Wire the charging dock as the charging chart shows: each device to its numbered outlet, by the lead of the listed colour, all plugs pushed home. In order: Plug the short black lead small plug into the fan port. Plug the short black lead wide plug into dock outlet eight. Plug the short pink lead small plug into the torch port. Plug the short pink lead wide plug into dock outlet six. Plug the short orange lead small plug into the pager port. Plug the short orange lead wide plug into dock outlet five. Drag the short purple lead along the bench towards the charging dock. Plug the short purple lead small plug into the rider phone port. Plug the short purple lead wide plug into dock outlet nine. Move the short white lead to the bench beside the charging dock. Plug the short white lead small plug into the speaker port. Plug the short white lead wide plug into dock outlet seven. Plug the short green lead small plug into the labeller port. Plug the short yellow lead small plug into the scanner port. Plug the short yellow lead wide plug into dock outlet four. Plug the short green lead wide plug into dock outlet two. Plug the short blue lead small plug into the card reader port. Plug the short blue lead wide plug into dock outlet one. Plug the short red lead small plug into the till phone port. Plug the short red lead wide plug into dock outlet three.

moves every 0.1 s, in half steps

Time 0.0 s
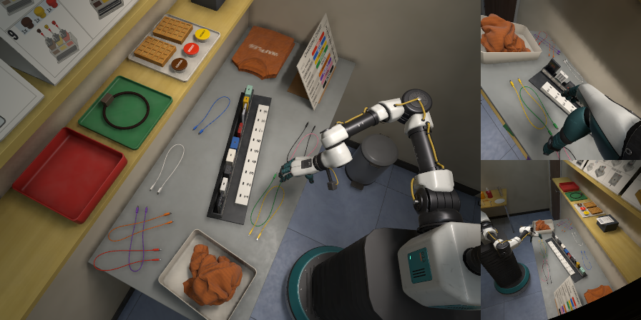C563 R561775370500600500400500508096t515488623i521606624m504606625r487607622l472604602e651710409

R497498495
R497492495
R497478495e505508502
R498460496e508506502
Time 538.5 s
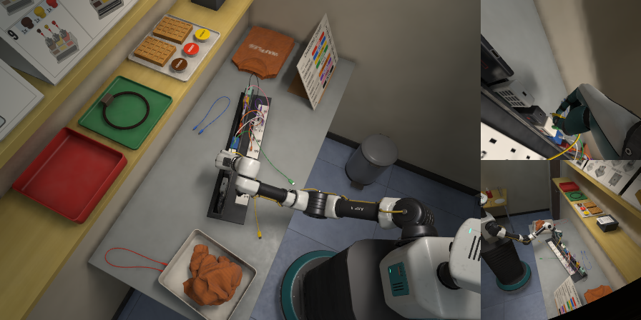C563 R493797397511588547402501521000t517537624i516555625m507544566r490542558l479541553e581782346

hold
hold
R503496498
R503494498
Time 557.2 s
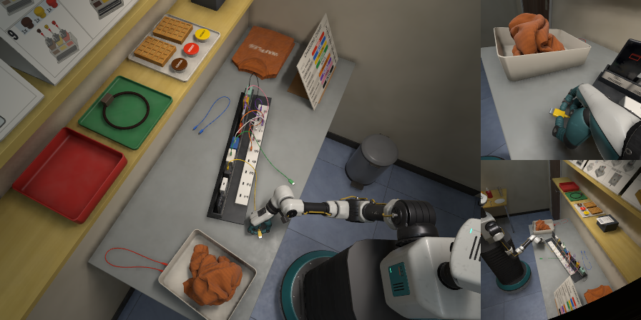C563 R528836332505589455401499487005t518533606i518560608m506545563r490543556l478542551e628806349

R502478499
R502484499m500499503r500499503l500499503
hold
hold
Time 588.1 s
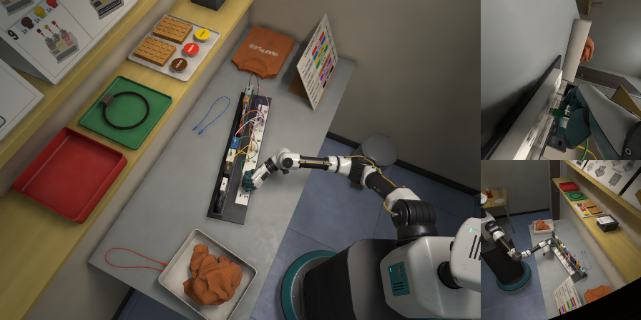C563 R509820388414548518479501402005t518533606i519559608m506545562r490543556l478542551e630781384

R503500498499494503500
R503504498498488504500
R502504499
R501502497
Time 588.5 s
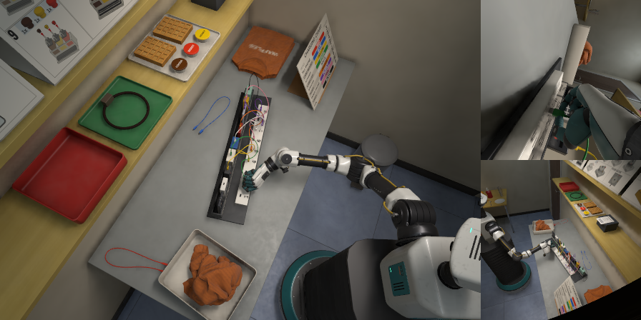C563 R509821388413547513485499401005t518533606i519559608m506545562r490543556l478542551e628780384

R499500498
R499500498
R499500498
R501502497
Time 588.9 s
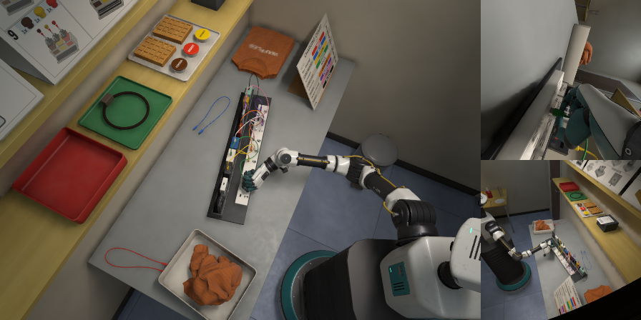C563 R509822388413547513485499401005t518533606i519559608m506545562r490543556l478542551e628781383

R501504497
R501506497
R502504499
hold
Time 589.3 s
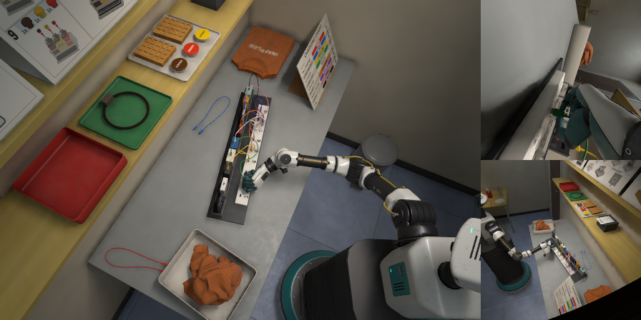C563 R509823387413547513485499401005t517533606i519559608m506545562r490543556l478542551e627781383

hold
hold
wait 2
R502500499501500502500i502489494
R502500499499502503500t502510495
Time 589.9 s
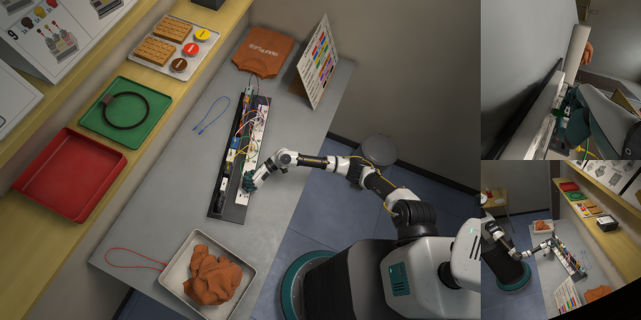C563 R509823387412546513485499401004t518533606i520559608m506545562r490543556l478542551e628781383

R502504499499512503500i501489494
R500508500497520502500
R502510499497508499500
R500508500497488499500
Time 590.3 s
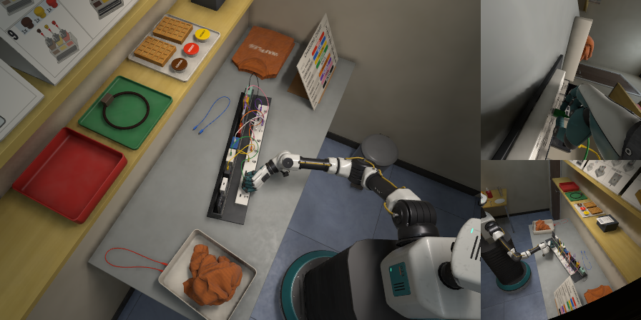C563 R509823388413546518479497402005t517533606i518560608m506545562r490543556l478542551e630782383

R501508502498474501500
R498508501498474501500
R500506500498494501500
R501506497497514499500
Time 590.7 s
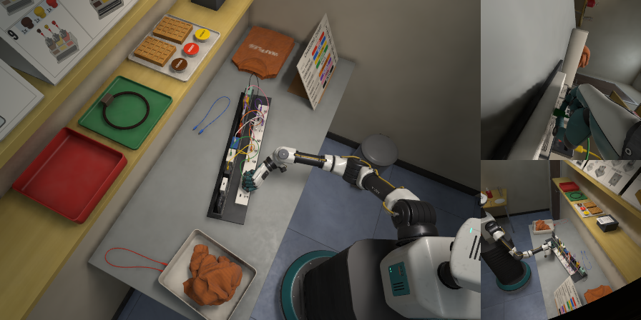C563 R509824388411545508488496401005t517533606i518560608m506545562r490543556l478542551e625781382

R503508498496518500500
R502510499496510500500
hold
hold
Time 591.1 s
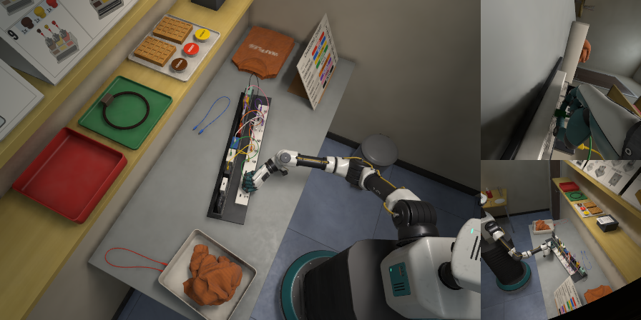C563 R509825388412545513482493402004t517533606i518560608m506545562r490543556l478542551e627782382

hold
hold
R501502502
R501498502
R500494500
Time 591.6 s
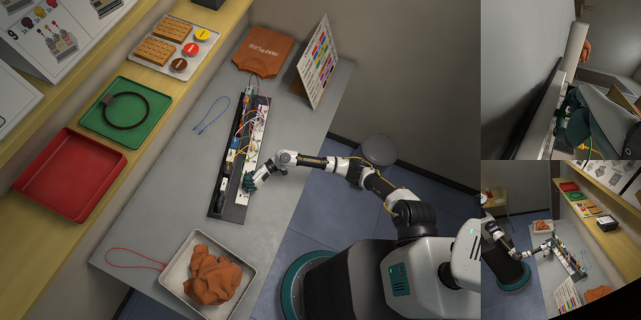C563 R509825388412545513482493402004t517533606i518560608m506545562r490543556l478542551e627782382

R500492500
hold
R502494499
hold
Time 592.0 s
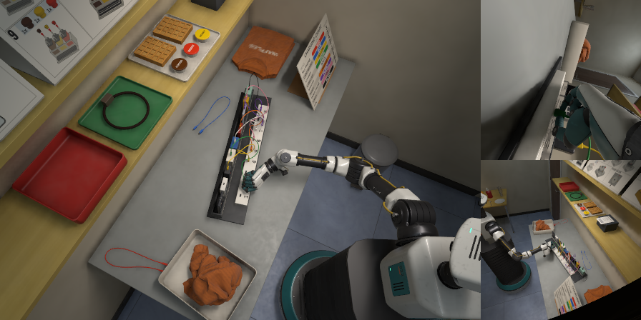C563 R509824388412545513482493402004t518533606i518559608m506545562r490543556l478542551e628782383

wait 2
Rt501505498i501494497
Rt499500500i500499500
Rt500498500i500502500
Rt500495500i500504500
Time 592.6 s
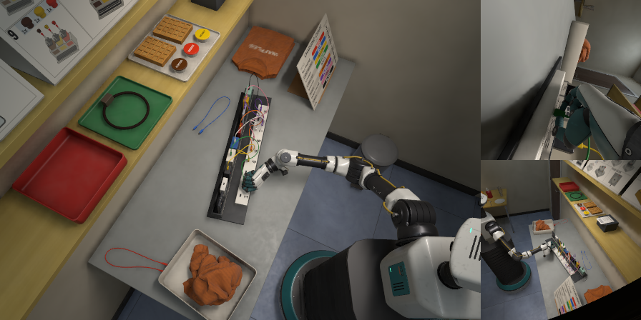C563 R509824388412545513482493402006t518532607i518560608m506545562r490543556l478542551e628781383

Rt500493500i499507499m500499503r500499502l500499501
Rt499496500i499507499m500499507r500496504l501497503
Ri499504500m500498507r500499505l501498505
Ri500501500m500499507r500499503
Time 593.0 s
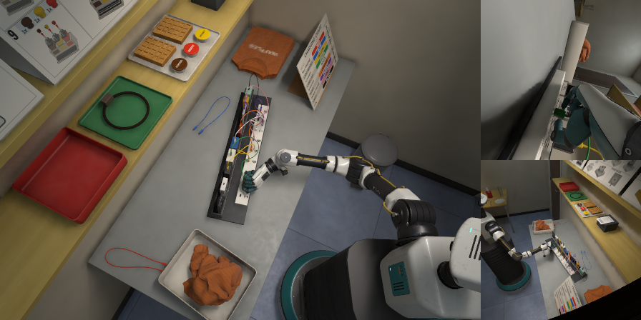C563 R509824388412545513482493402014t518527606i517568607m506543568r490540559l478539554e628781383

R501494497i500499500m500500505r500501505
R501492497m500501504l500501503
hold
Rr500500502l500500503
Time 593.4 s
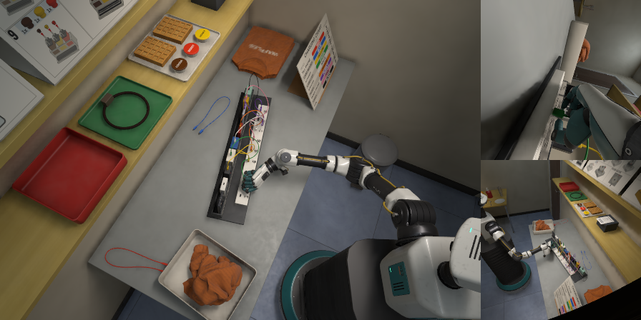C563 R509823388412545513482493402014t517527606i517567608m506543573r490541564l478540557e628781383

Rm500500501
hold
Rr500499501
R505494497498500497500
R523484495493494485500
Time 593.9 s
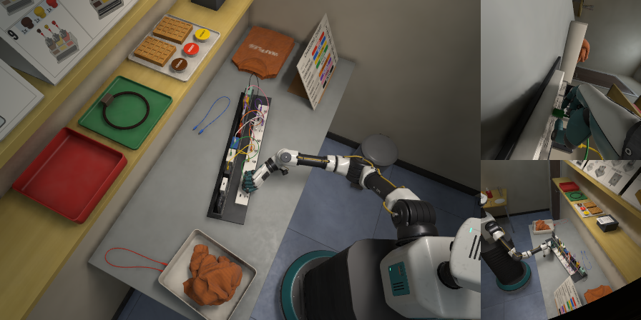C563 R509823388412547512482492402014t517527606i517567608m506543574r490540566l478539559e628781383

R542466495486488471500
R553438495479484456500
R555412493477486446500
R547390496478496443500
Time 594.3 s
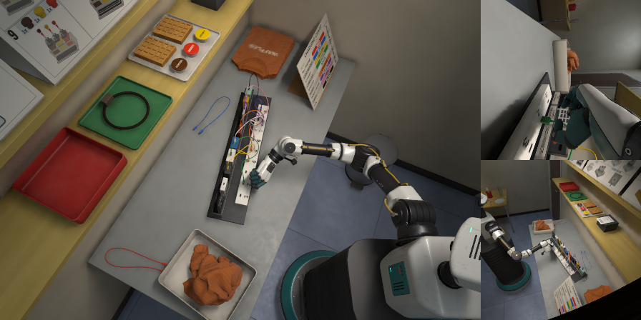C563 R520812386430571497488484402014t517527606i517567608m506543574r490540566l478539559e630770391

R536374501481508444500
R520366516485522450500
R505370530488534458500
R493382549487548468500
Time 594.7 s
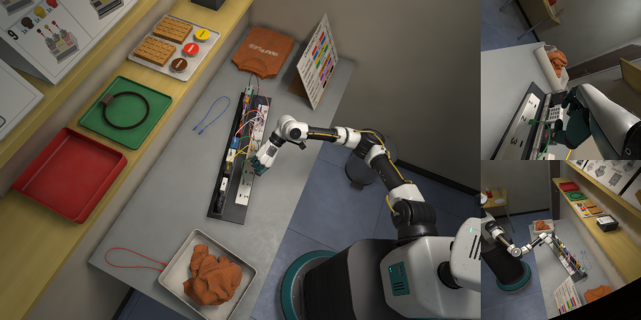C563 R524788391456590498466481408014t517527606i517567608m506543574r490540566l478539559e629754398

R485400562488558477500
R480418577489564486500
R478432580487564491500
R478440585485564498500
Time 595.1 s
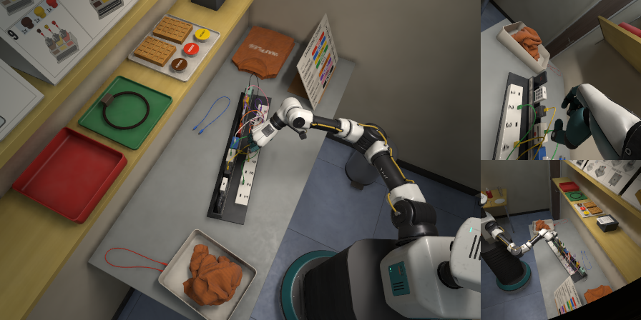C563 R521773407466594506429479433014t517527606i517567608m506543574r490540566l478539559e628747400

R478446585482564502500
R480450584481564507500
R480452584479562511500
R480458584476560515500
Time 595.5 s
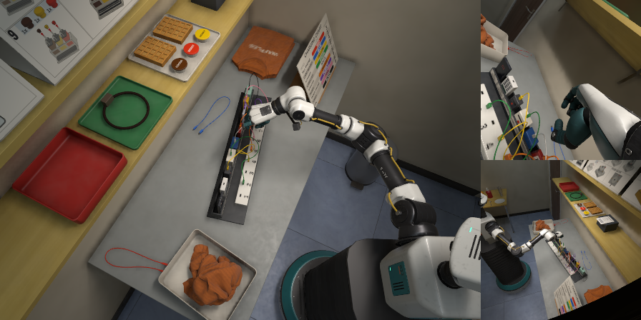C563 R516763424465593508409468472014t517527606i517567608m506543574r490540566l478539559e627746400

R480468584474558519500
R480478581473556522500
R482486580475552523500
R486498571477544524500
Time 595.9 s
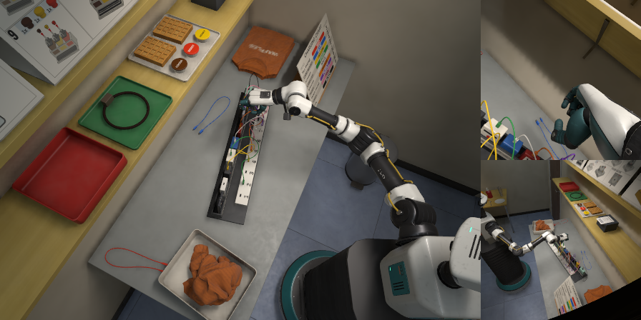C563 R512759441454589505412454513014t517527606i517567608m506543574r490540566l478539559e623749399

R489506557482536521500
R494508532491522513500
hold
hold
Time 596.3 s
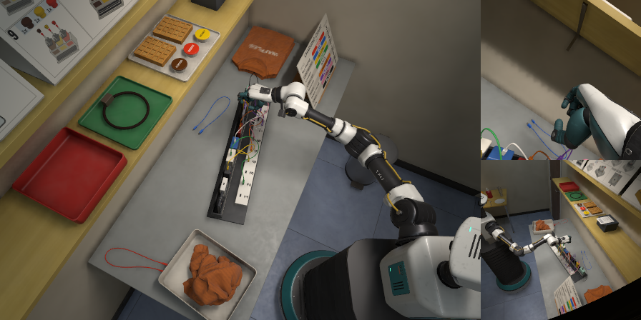C563 R510760447448585506419449527014t517527606i517567608m506543574r490540566l478539559e622752397

hold
hold
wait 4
B500499501
B498495505
